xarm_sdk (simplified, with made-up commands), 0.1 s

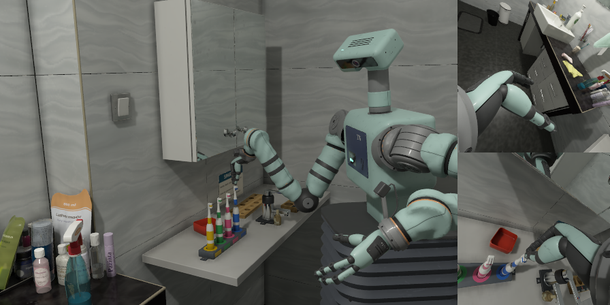R 449 -322 981, 15 8 -98, 42 -91 0, 0, tips 12 34 104, 15 42 105, 5 37 58. L 295 457 1033, 64 -68 -37, -52 -73 45, 81, tips 13 10 103, 18 -89 104, 3 -89 105. Base. Camera 510 1225 1401, -3 -98 -19, -100 3 -3
right.set_servo_cartesian([449.1, -321.6, 980.5, -179.7, -10.0, 25.0])
right.set_gripper_position(0)
right.move_thumb(12.3, 33.7, 104.4)
right.move_index(14.9, 42.4, 105.4)
right.move_middle(5.2, 36.7, 57.9)
left.set_servo_cartesian([295.2, 456.9, 1033.4, 129.0, -54.4, 9.7])
left.set_gripper_position(850)
left.move_thumb(12.7, 10.3, 103.3)
left.move_index(17.8, -89.0, 104.3)
left.move_middle(3.4, -89.5, 105.3)
base.move(0.0, 0.0, 0.0)

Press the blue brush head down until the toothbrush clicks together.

right.set_servo_cartesian([447.5, -322.2, 971.1, -179.7, -10.0, 25.0])
right.move_thumb(12.6, 38.3, 103.0)
right.move_index(15.4, 38.0, 104.2)
right.move_middle(5.2, 36.7, 57.7)
left.set_servo_cartesian([295.0, 457.0, 1033.4, 129.0, -54.4, 9.7])
base.move(0.0, 0.1, 0.0)
